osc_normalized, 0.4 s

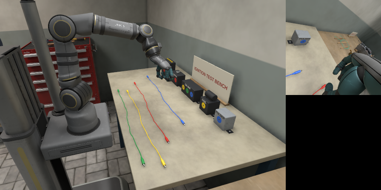R 433 -46 223, 4 1 -100, 40 -92 0, 13, tips 14 22 91, 14 57 91, 5 37 62. Base. Camera 170 -705 535, 21 85 -47, 97 -26 -3

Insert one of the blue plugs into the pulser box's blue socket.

[0.100, 0.014, -0.208, 0.000, -0.028, -0.694, 1.00, 0.013, 0.104, -0.038, 0.015, -0.079, -0.034, 0.001, 0.000, -0.003, 0.000, 0.000, 0.000]
